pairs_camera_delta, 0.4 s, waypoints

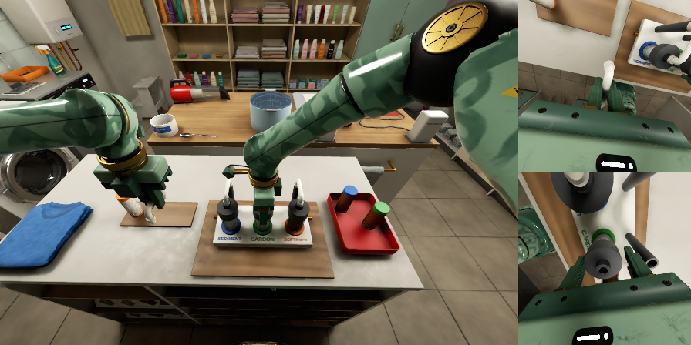R 10 103 547, 0 70 71, -3 -71 70, 68. L -232 68 430, 0 70 72, 100 1 -1, 11. Base. Head 0 45. Camera 591, 0 -71 -71

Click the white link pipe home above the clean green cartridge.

R: position x=+11 y=-62 z=-64 rotation rx=+0.0 ry=-3.2 rz=-3.0 | L: position x=+12 y=-3 z=+3 grip=-11 | base forward=+0 left=+0 turn_left=+0.0 | head pan=-0.1 tilt=+0.0
